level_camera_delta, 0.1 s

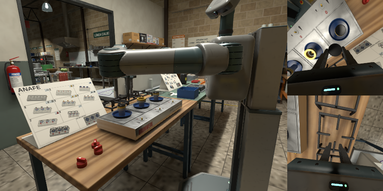R -130 264 1291, 0 100 0, -84 -1 54, 31. L -132 209 906, -1 100 0, -90 -1 -44, 58. Base. Camera 375, -1 23 97, 100 3 0

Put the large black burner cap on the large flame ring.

R500500500 L567483547500500499490 B500500500
